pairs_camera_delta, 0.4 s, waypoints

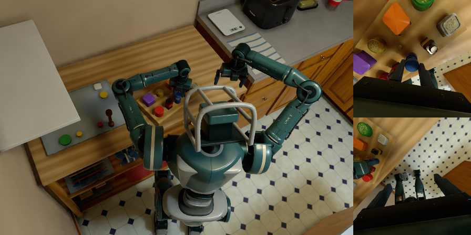R 243 -159 1309, -9 51 85, 100 5 8, 110. L 11 -127 1493, -9 52 85, 97 22 -4, 35. Base. Camera 1299, 10 -52 -85

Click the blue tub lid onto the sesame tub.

R: position x=+0 y=+0 z=+0 | L: position x=-3 y=+11 z=+16 grip=-35 | base forward=+0 left=+0 turn_left=+0.0
